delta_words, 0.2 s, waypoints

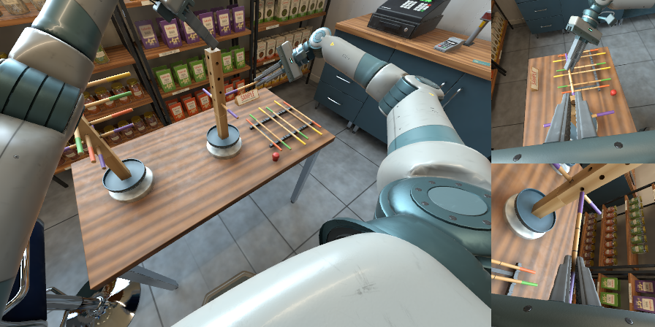R 53 398 745, -81 58 10, -44 -70 56, 9. L -101 212 625, 52 77 36, 57 0 -82, 9. Base. Camera 1422, 0 79 62, 100 0 0

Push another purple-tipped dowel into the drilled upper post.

R left 4 down 1 near 4 open 1 L right 0 tipaway 0 close 9 B500500500
